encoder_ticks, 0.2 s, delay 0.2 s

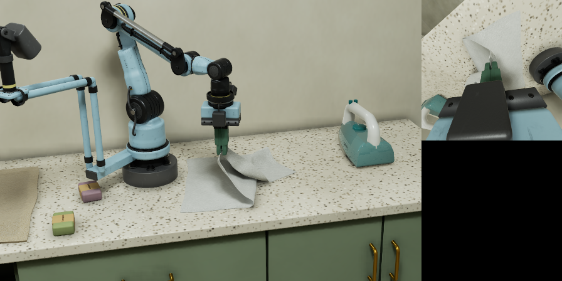R joints 2 -17 112 0 90 62, 257 -7 141, 0 0 -100, -90 -44 0, 3. Camera 1200 -1375 844, -54 75 -38, 82 57 -4
2067,1853,3324,2048,3075,2758,3

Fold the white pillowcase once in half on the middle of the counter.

2153,1794,3397,2050,3074,2375,5
